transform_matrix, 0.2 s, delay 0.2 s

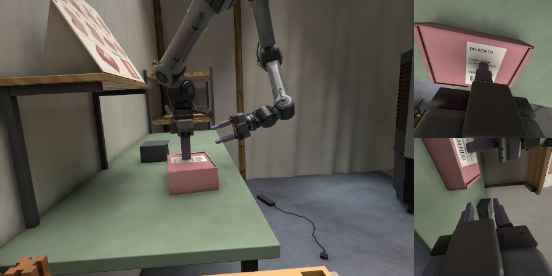R 235 -140 122, 97 2 -26, 26 1 97, 45. L 361 -19 79, 0 0 -100, 2 -100 0, 0. Base. Camera 396 766 268, -13 -98 -17, -99 14 -6
right matrix: -0.018 0.260 0.965 0.235 1.000 0.005 0.017 -0.140 0.000 0.966 -0.260 0.122; gripper: 0.045
left matrix: 1.000 0.021 0.002 0.361 0.021 -1.000 -0.001 -0.019 0.002 0.001 -1.000 0.079; gripper: 0.000
base: 0.000 0.000 0.000

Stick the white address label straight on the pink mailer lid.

right matrix: -0.017 0.256 0.966 0.231 1.000 0.004 0.016 -0.200 0.000 0.967 -0.257 0.134; gripper: 0.060
left matrix: 1.000 0.020 0.001 0.353 0.020 -1.000 -0.001 -0.020 0.001 0.001 -1.000 0.090
